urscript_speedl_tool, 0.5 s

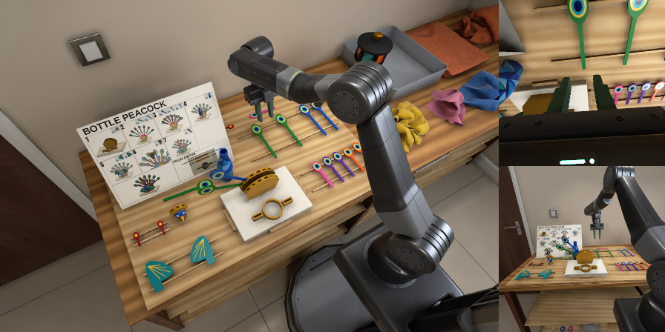R 68 775 691, 16 96 -23, 88 -3 47, 32. Base. Camera 944, 1 85 53, 100 -2 0

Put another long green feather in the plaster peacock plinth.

speedl(in_tool([0.014, 0.015, 0.052, 0.06, -0.12, -0.02]), a=5)
rq_move(182)
set_base([0.000, 0.000, 0.000])
